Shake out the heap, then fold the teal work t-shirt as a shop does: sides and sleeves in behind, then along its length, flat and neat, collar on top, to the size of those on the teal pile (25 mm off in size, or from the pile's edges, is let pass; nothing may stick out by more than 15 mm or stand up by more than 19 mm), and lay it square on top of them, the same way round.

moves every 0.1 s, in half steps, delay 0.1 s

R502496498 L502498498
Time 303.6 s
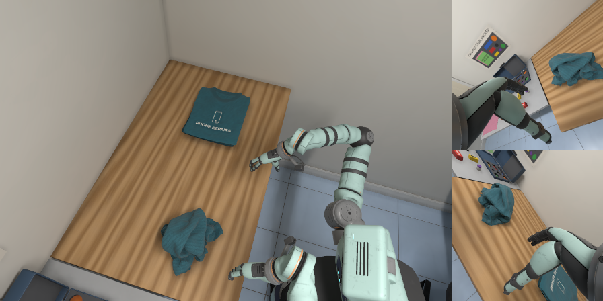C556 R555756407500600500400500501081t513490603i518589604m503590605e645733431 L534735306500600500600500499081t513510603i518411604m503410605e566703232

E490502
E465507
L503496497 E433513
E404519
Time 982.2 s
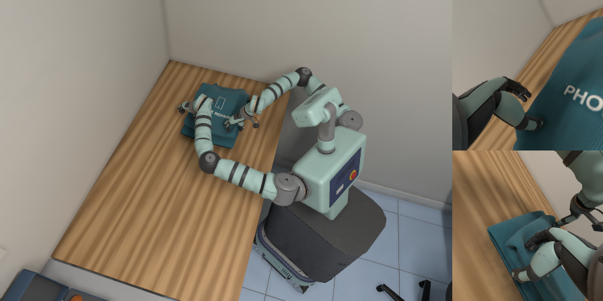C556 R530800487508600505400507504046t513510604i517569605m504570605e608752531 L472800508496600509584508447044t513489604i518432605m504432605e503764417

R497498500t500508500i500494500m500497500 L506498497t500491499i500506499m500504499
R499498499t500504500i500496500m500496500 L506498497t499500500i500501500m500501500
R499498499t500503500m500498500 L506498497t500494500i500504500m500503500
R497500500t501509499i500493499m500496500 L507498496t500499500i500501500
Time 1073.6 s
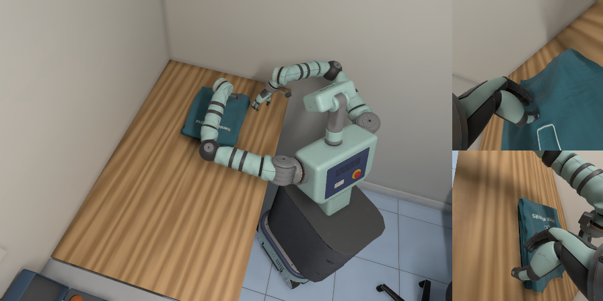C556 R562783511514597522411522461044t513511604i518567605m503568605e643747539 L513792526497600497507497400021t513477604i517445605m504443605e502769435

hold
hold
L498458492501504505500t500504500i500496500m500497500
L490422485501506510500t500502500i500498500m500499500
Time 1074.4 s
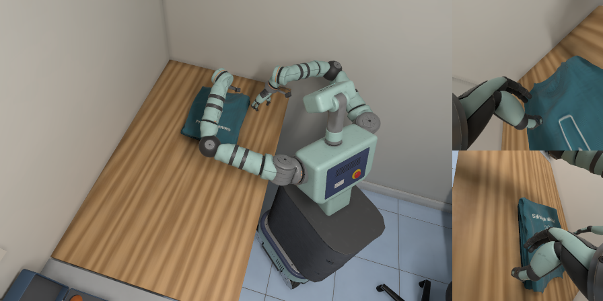C556 R562783511515597522411522461044t513511604i518567605m503568605e643747539 L509769522486599500500500400039t512487604i517435606m504434606e503758434

L489412484500506512500t500507500i500494500m500494500
L491418483503506511500i500495500
L496448488
L500480496
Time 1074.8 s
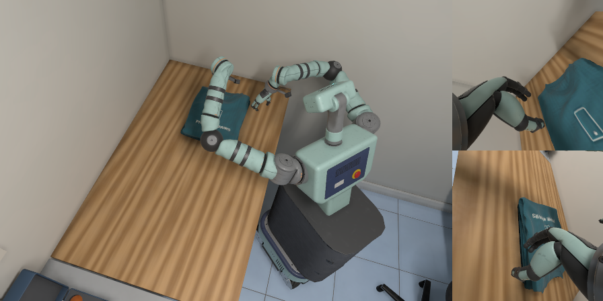C556 R562783511514597522411522461044t513511604i518567605m503568605e643747539 L506753519480598501496501400051t512493604i517429606m504429606e505750435

L503496499499500502500
hold
hold
hold
hold
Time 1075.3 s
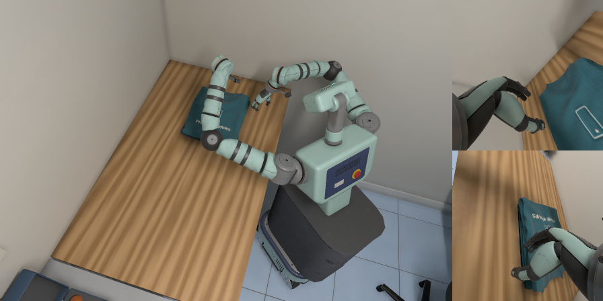C556 R562783511515597522411522461044t513511604i518567605m503568605e643747539 L506753519479598501496500400052t512493604i517428606m504429606e505750435

hold
hold
L497492470t500502500i500498500m500498500
L491486441m500497500
L490484431t500504500i500496500m500495500
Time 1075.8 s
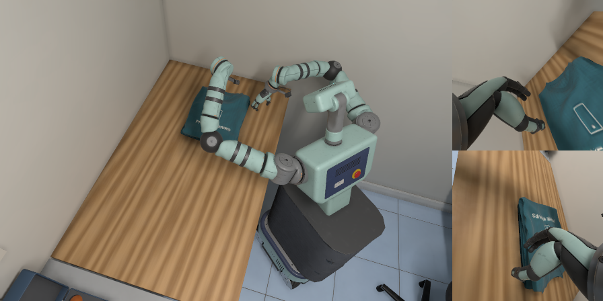C556 R562783511515597522411522461044t513511604i518567605m503568605e643747539 L505752513479598501496500400055t512494604i517427606m504427606e503750429

L491484437
L495490462
hold
hold
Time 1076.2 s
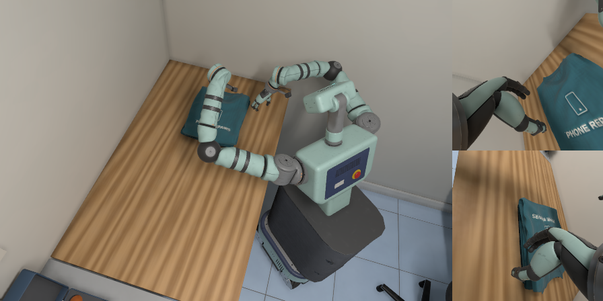C556 R562783511515597522411522461044t513511604i518567605m503568605e643748539 L503751504479598501496500400061t512497604i518424606m504424606e502749421

hold
L495494465t500503500i500497500m500498500
L488490430m500497500
L485490419t500504500i500496500m500496500
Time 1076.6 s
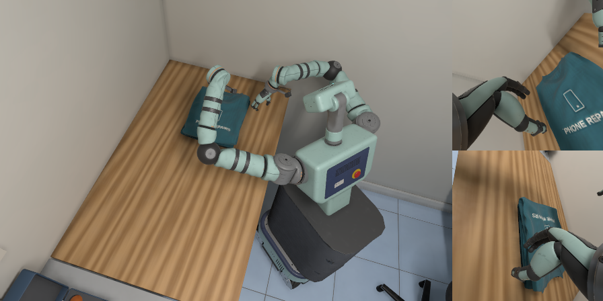C556 R562783511514597522411522461044t513511604i518567605m503568605e643747539 L502750497479598501496500400065t512499604i518422606m504422606e502748413

L487490427
L495494457
hold
hold
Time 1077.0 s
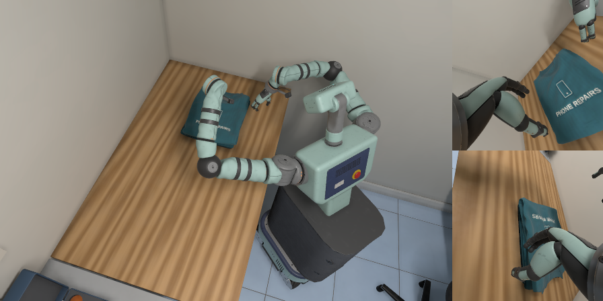C556 R562783511515597522411522461044t513511604i518567605m503568605e643748539 L500749487479598501496500400070t512502604i518419606m504419606e503747403

L503496499
L501494491t500503500i500498500m500498500
L496494467
L491492441t501503500i500497500m500497500
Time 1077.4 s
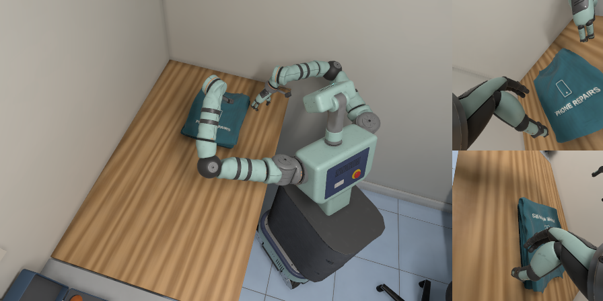C556 R562783511515597522411522461044t513511604i518567605m503568605e643747539 L499749484479598501496500400074t512504604i518418606m504418606e504747400

L487490427t501503500i500497500m500497500
L490490431
L494492459t500501500
L500496488
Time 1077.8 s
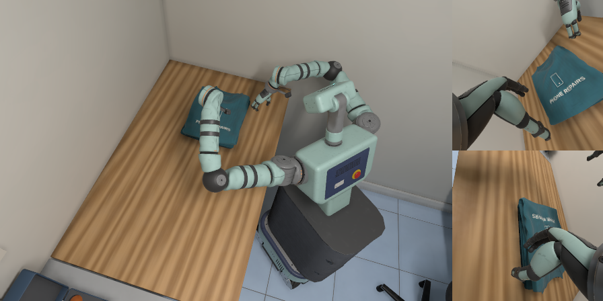C556 R562783511514597522411522461044t513511604i518567605m503568605e643748539 L496748471479598501496501400080t513507604i518414605m504415606e510742386

hold
hold
hold
hold
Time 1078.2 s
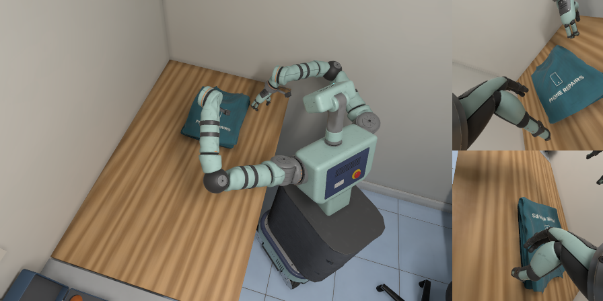C556 R562783511515597522411522461044t513511604i518567605m503568605e643748539 L496748471479598501496500400080t513507604i518415605m504415606e510743386

L505496496
L502496497
hold
hold
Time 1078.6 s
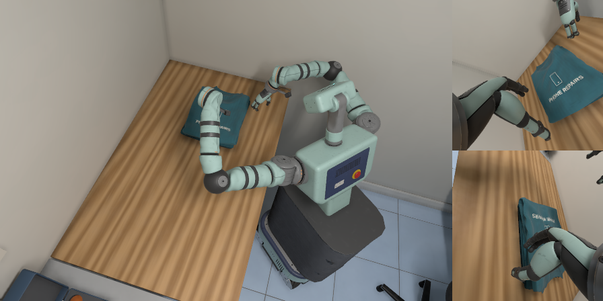C556 R562783511515597522411522461044t513511604i518567605m503568605e643748539 L496748471479598501496500400080t513507604i518415605m504415606e510742385

hold
L493516508502486497500t500499500m500499500
L481534517501472494500t500494502i500502501m500501500
L475540518502468492500t500498500i500500499
L477540519502466492500t500497500i500503500m500504500
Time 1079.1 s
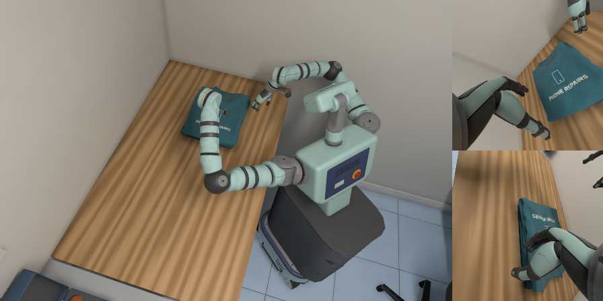C556 R562783511514597522411522461044t513511604i518567605m503568605e643748539 L494752472482598499506500400078t513505605i518415606m504415606e510743385

L477540519502466492500i500503499
L477538519502468492500t500497501i500502501m500501500
L477538519501468494500t500489501i500507501m500503500
L477540519501466494500t500497500i500504500m500504500
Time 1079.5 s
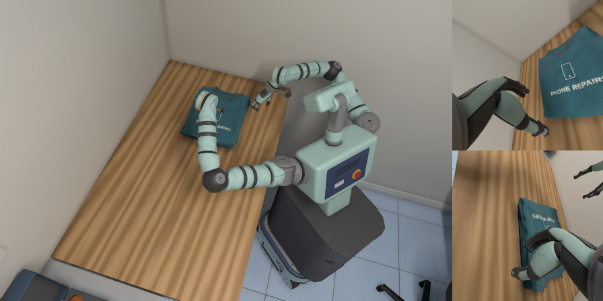C556 R562783511515597522411522461044t513511604i518567605m503568605e643748539 L488762477489599497532501405071t513502605i518418605m504418606e508745388

L477540519502466492500t500501499i500502499
L475540518502468492500t500502499i500501499m500504500
L476540516501468494500t500500499i500502500
L478538517501468494500t500498500m500501499
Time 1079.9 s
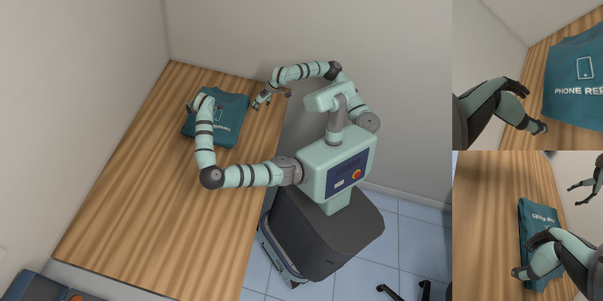C556 R562783511515597522411522461044t513511604i518567605m503568605e643748539 L481773482497600496557498418063t513499605i518423605m504423606e505749394

L477538519502468492500t500491500i500507500m500504499
L477540519502466492500t500497500i500503500m500504500
L477540519501466494500t500498500i500501500m500502500
L476538516501468494500t500492500i500505500m500504500
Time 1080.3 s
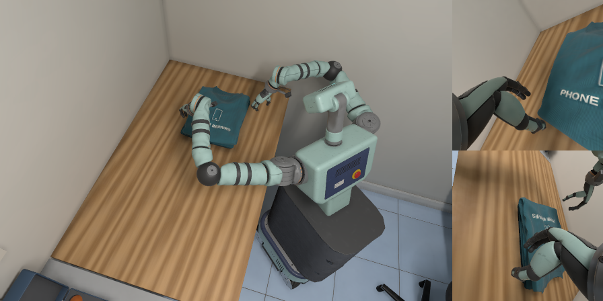C556 R562783511515597522411522461044t513511604i518567605m503568605e643748539 L476783486505600497576495436053t513493605i518428606m504427605e502754400

L478540517501468494500t500501500i500500499m500501500
L479538515503470495500t500494500i500505500m500503500
L488534509502480497500t499502499i500499500m500501500
L498530503
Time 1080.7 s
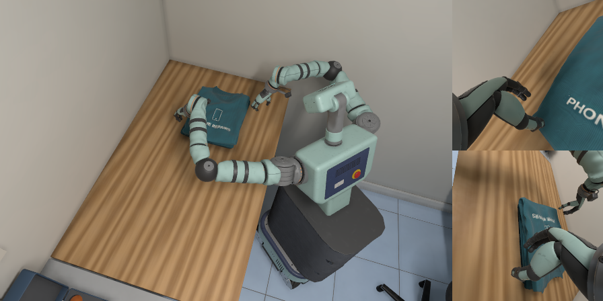C556 R562783511515597522411522461044t513511604i518567605m503568605e643748539 L471792490510599500589491455047t513490605i518431605m504429605e500758406

L503526499
L504524498
L503518499
L503514499
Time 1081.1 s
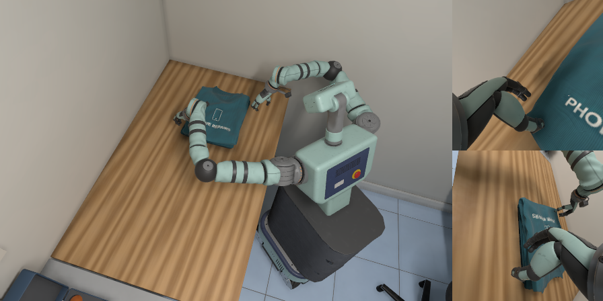C556 R562783511514597522411522461044t513511604i518567605m503568605e643747539 L470799490510599501589491456050t512492604i518430605m504430605e500760405

L503510499
L504508498t500498500i500502500m500502500
Lt501494500i500503500
L507498497t500497500i500502500
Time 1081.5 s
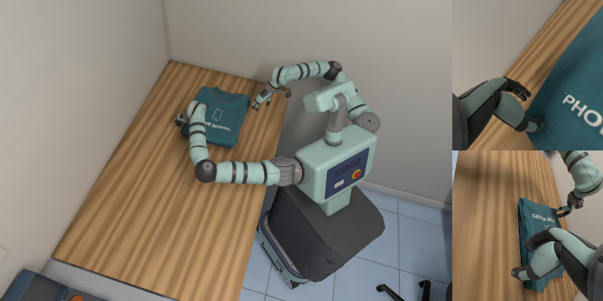C556 R562783511515597522411522461044t513511604i518567605m503568605e643748539 L471802490510599500589491456048t512491604i518431605m504430605e500761405

L508496498t500497500i500502500
L507496497t501491500i500506500m500503500
L507498497t500497500i500504500m500505500
L507498497t501495500i500504500m500503500
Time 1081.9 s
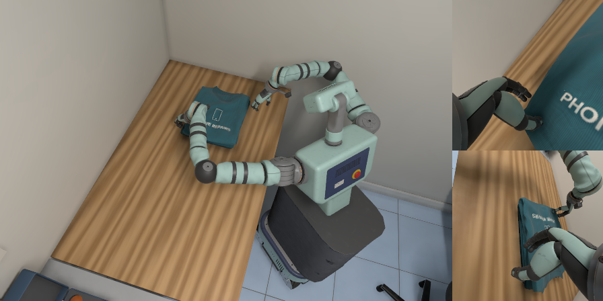C556 R562783511515597522411522461044t513511604i518567605m503568605e643748539 L471802490510599501589491456039t513485604i518435605m504433605e500761404

Lt500501500i501500500
Li500499500m500501500
Li500499500
Lt500502500
Lt500499500i500502500m500502500
L505496499t500496500i500503500m500501500
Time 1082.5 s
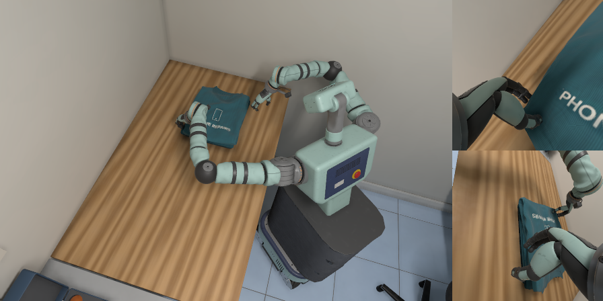C556 R562783511515597522411522461044t513511604i518567605m503568605e643748539 L472802489510599501589491456036t513485604i518436605m504436605e500760404

L507496497t500499500m500502500
L507498497t500498500i500502500m500501500
L507498497t501493499i500506499m500503500
L507496497t500497500i500504500m500504500
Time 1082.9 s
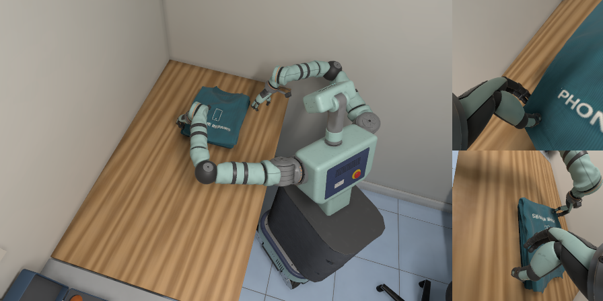C556 R562783511515597522411522461044t513511604i518567605m503568605e643748539 L473802489510599501589491456029t513481604i518440605m504438605e500760403

L507496497t500497500i500504500m500502500
L507496497t501490498i500507498m500504499
L507496497t502482495i500512496m500506498
L505496499t502483495i499511496m500507498
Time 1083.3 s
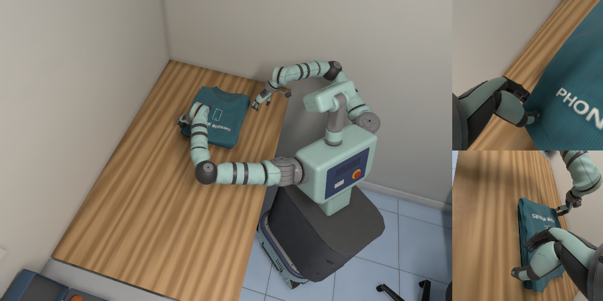C556 R562783511515597522411522461044t513511604i518567605m503568605e643748539 L474802488510599501589491456013t514472602i518449603m504443604e501760403

L505496499t501487496i499508498
L507496497m500504499
L507496497i500506499m500504500
L507496497t501491497i500508498m500504500
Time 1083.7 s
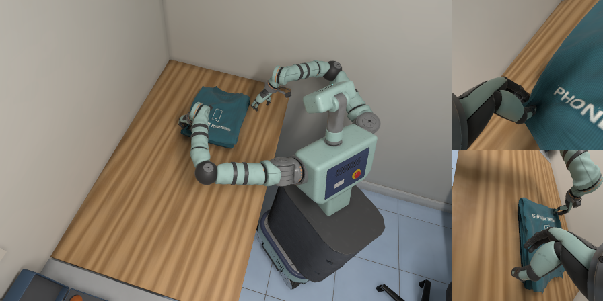C556 R562783511515597522411522461044t513511604i518567605m503568605e643748539 L474802488510599501589491456004t514466601i517452603m504447603e501759403

L507496497m500504500
Lt501489496i500509497m500504499
Li500510497m500505499
Lt501488496
hold
Lt501487495i499511496m500505499
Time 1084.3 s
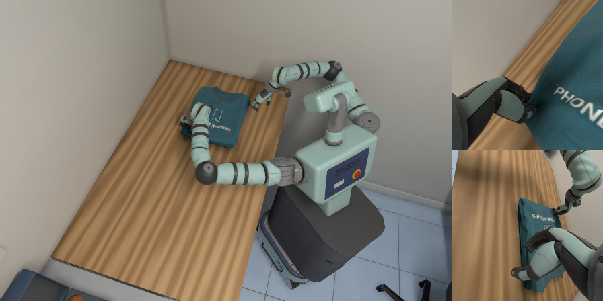C556 R562783511515597522411522461044t513511604i518567605m503568605e643748539 L475801488510599501589491456002t514466603i517452605m504451604e501759402

Lt501486494m500505498
hold
Li500512495m500505498
L503496499
L503492499
L500490500
L500488500t500485494
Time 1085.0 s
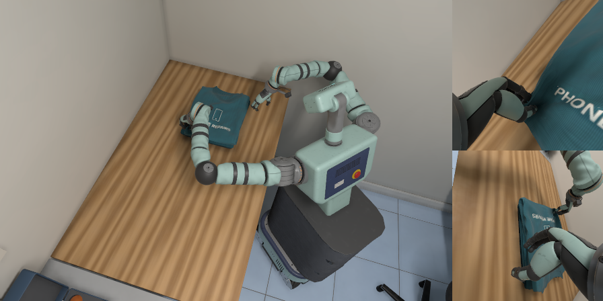C556 R562783511515597522411522461044t513511604i518567605m503568605e643748539 L475801488510599501589491456002t515466603i519453605m503452604e501759402

L500488500
L497492501
L495494501
L495496501m500505498
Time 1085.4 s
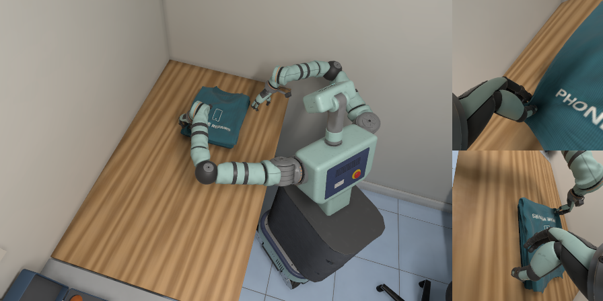C556 R562783511515597522411522461044t513511604i518567605m503568605e643748539 L473799488510599500589491456002t515466603i519453605m503452604e501759403

L495496501
L495494501
L496494502
L499496502
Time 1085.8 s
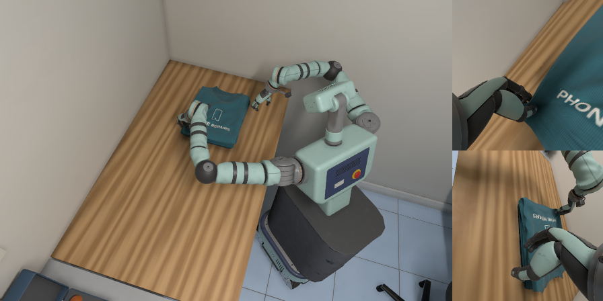C556 R562783511515597522411522461044t513511604i518567605m503568605e643747539 L472799489510599501589491456002t515466603i519453605m503452604e500760404

Lm501505498
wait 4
L502496501
hold
hold
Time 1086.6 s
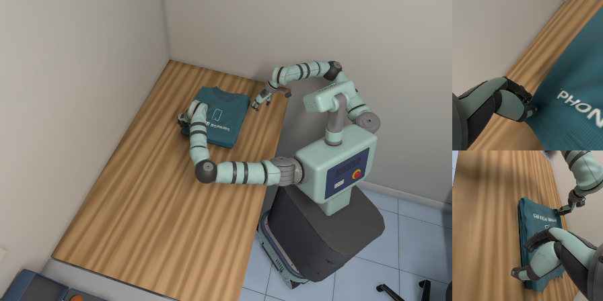C556 R562783511515597522411522461044t513511604i518567605m503568605e643748539 L472799489510599501589491456002t515466603i519453605m504452605e500760404

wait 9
L499496502
L495498504
L495498504
L495498504
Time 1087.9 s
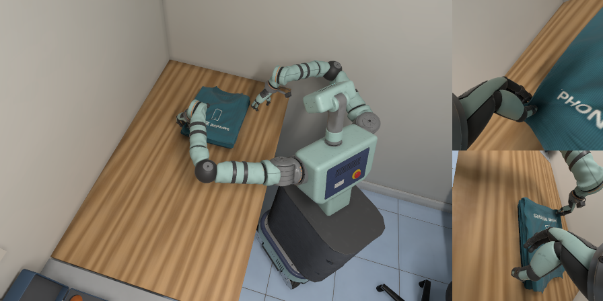C556 R562783511515597522411522461044t513511604i518567605m503568605e643748539 L471800490510599501589491456002t515466603i519453605m504452605e500761405

L499500502
L503502499
L503504499
L503504499i498512496
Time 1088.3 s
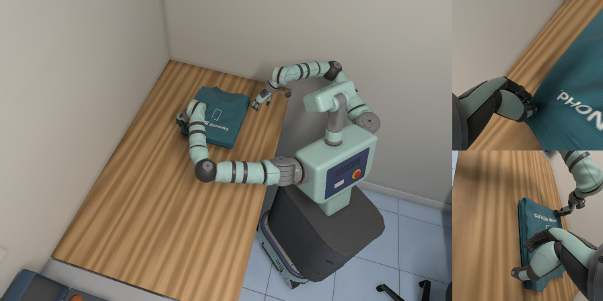C556 R562783511515597522411522461044t513511604i518567605m503568605e643747539 L470801491510599501589491456002t515466603i519453605m504452605e500761406

Lt500487495i498511496m500504498
Lt500488495i499510496
Lt500491497i500507497m500502499
Lt499499500i500501499m500499500
Lt499505501i500497500m500497501
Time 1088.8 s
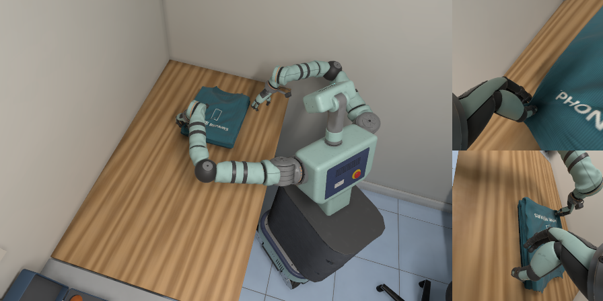C556 R562783511515597522411522461044t513511604i518567605m503568605e643748539 L470801491510599501589491456002t514467603i518453605m504452605e500761406

Lt498507501i500495500m500496500
L500496500502500501500t499509501i500494500m500495500
L497496501501500503500t499507501m500497500
L497496501502500504500t499509501i500496501m500496501
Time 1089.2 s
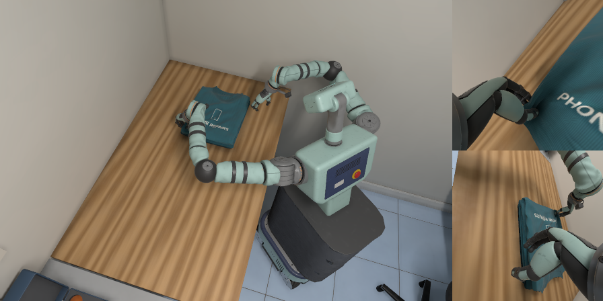C556 R562783511515597522411522461044t513511604i518567605m503568605e643748539 L469801491509600501589492456015t513474604i518447605m504447605e500761406

L499496502502500504500t499508500m500497500
L500498500501500503500t499509500i500496500m500496500
L499498502501500503500t500505500i500498500m500498500
L497496501502500504500t500507500i500495500m500496500
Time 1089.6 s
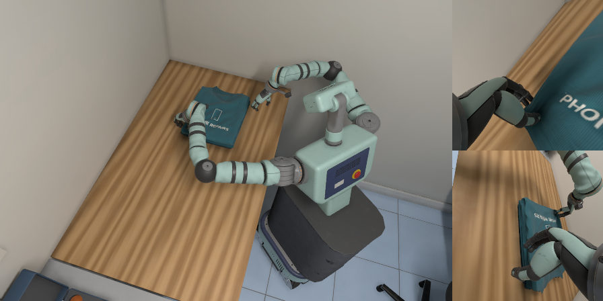C556 R562783511515597522411522461044t513511604i518567605m503568605e643747539 L469801492507600502590494456027t512482604i518443605m503443605e500762406

L497496501502500504500
L499496502501500503500t501507499i500495500m500495500
L499496502501500503500t501504500
L499496502502500504500t501506500i500496500m500495500
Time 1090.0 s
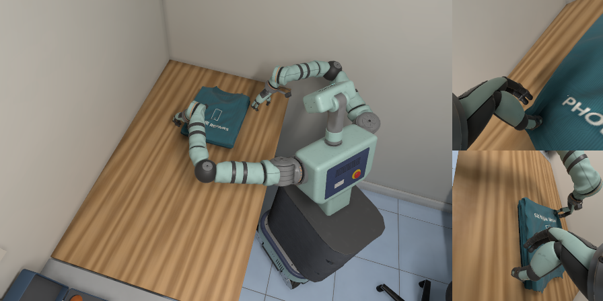C556 R562783511515597522411522461044t513511604i518567605m503568605e643748539 L468801492505600503590497456037t512488604i518438606m503439605e500762406

L499496502502500504500i500496500m500496500
L499496502502500504500t500505500i500495500m500495500
L499494502i500497500m500497500
L500478500501500503500e500490507
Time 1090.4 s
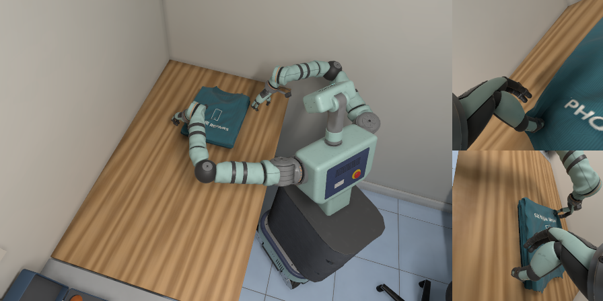C556 R562783511515597522411522461044t513511604i518567605m503568605e643748539 L466801493503600505590499456047t512493604i518433606m503433605e500762406

L501460498t500501500e501484505
L504450498t500498500e500492507
L504454498t500496500
L503470499t500496500
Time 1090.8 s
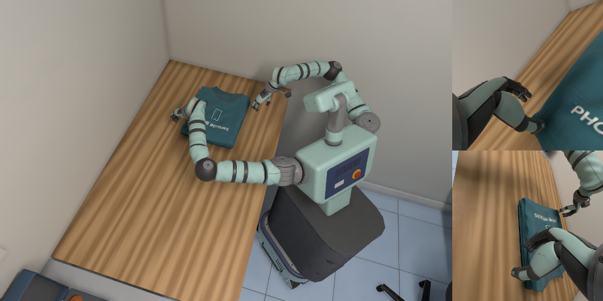C556 R562783511515597522411522461044t513511604i518567605m503568605e643748539 L466794492502600505590500456048t513493604i518433606m503432605e500759406

hold
hold
hold
L512496491500496500500t500498500i500501500
L525496482499494502500t500494500i500504500m500502500
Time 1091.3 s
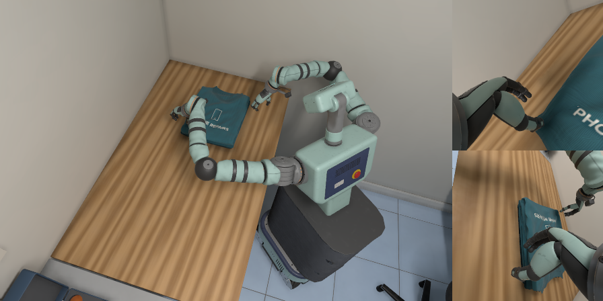C556 R562783511515597522411522461044t513511604i518567605m503568605e643748539 L467791492502600505590500456045t513490604i518433606m503432605e500758406

L530496481499492502500t500498500i500502500
L530498481499492502500t500495500i500506500m500505500
L528498480500492500500t500496500m500505500
L528498480500492500500i500506500m500505500
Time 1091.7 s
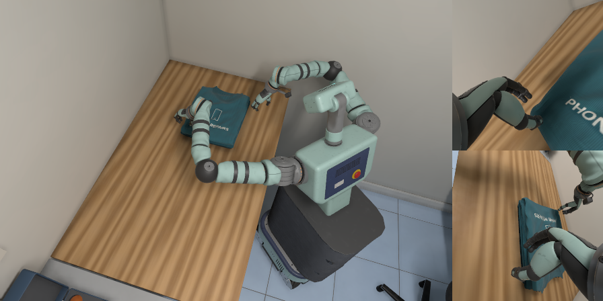C556 R562783511515597522411522461044t513511604i518567605m503568605e643747539 L472791489500600504592501461038t513486604i518436606m503435605e501756403

L530496481497492501500t500496500i500504500m500505500
L526498483497492501500t500496500m500504500
L518512490m500503500
L508524495t500496499i500504499
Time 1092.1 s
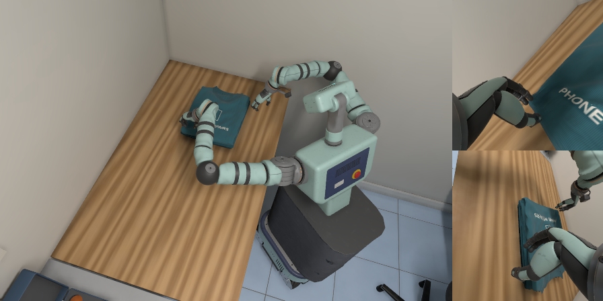C556 R562783511515597522411522461044t513511604i518567605m503568605e643748539 L478792484500600504594502467026t513481604i518442606m503442605e502755399

L503528499t500499500i500501500
L503530499t500496499i500503499m500502499
L503520499t500500501i500498500m500501500
L503510499m500499500
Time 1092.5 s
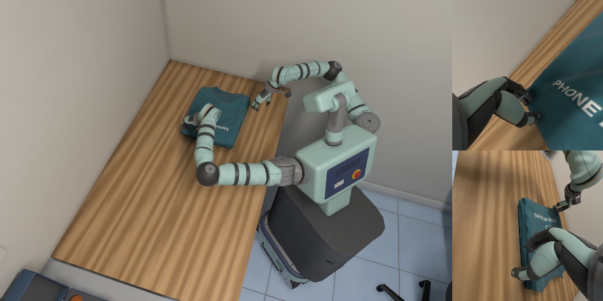C556 R562783511515597522411522461044t513511604i518567605m503568605e643748539 L478799484500600503594501467022t513478604i518444605m503443605e502756399

L503508499m500499501
L503508499t500504500i500497500m500497500
Lm500497500
Lt500505500m500497500
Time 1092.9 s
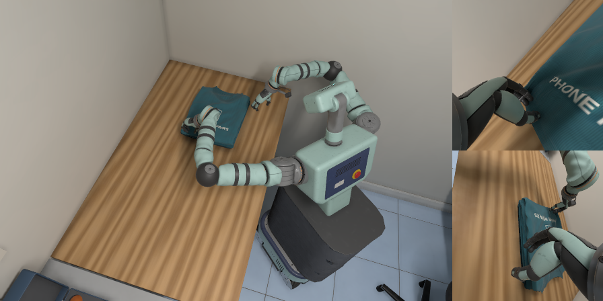C556 R562783511514597522411522461044t513511604i518567605m503568605e643748539 L478801484500600504594501467024t513478604i518442605m503442605e502757399

Lt500505500i500498500
L503500499t500507501i500495501m500496501
Lm500496501
Lt500508501i500493501m500494501
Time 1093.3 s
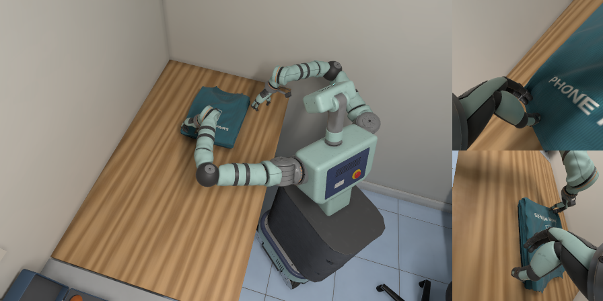C556 R562783511515597522411522461044t513511604i518567605m503568605e643748539 L478801484500600504594501467029t513482604i518440605m503439605e502757399

Lt500509500i500492500m500494500
Lm500494500
Li500494500m500495500
Lt500507499i500494500m500494500
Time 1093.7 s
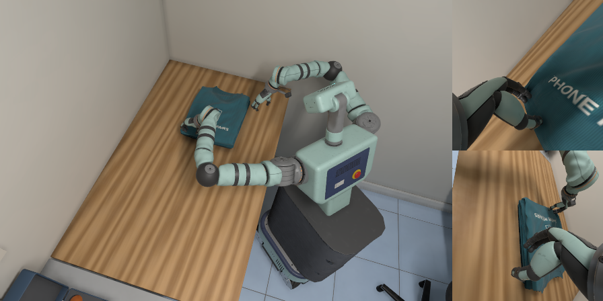C556 R562783511515597522411522461044t513511604i518567605m503568605e643748539 L478801484500600504594501467040t512487604i518434605m503435605e502757399

hold
Lt501508500i500493500m500493501
Lt501507500
L501500498t501508500i500494499m500493500
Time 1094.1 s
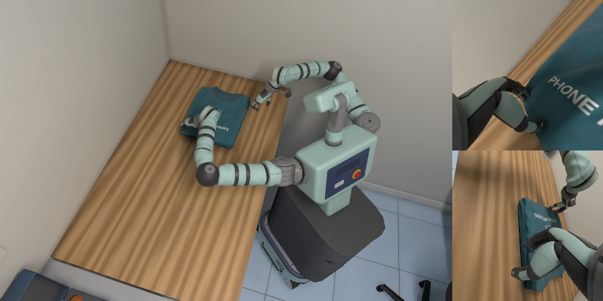C556 R562783511514597522411522461044t513511604i518567605m503568605e643748539 L478801484500600504594501467052t512494604i518428605m503430605e502757399

hold
Lt501506500i500494500m500492500
hold
Lt501505500i500494500m501493500
